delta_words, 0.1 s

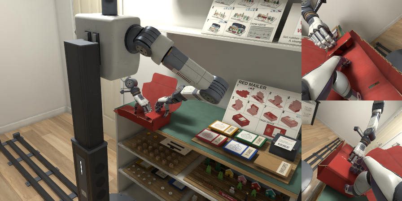R 86 641 1296, -13 98 14, -73 -19 66, 44, tips 15 16 124, 21 77 125, 4 74 124, -13 79 121, -28 80 109. L -36 714 1404, 3 100 0, -74 3 67, 96, tips 15 11 123, 21 -105 124, 4 -107 125, -13 -107 122, -28 -104 102. Base. Camera 1590, 1 40 92, 100 -4 0

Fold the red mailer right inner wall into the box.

R right 5 down 18 near 2 tipnear 2 tipright 1 open 3t500501500i500493499m498514505r500500500l500500500 L left 5 down 12 away 3 tipleft 2 close 9t503497501i500499500m501509502 B500500500
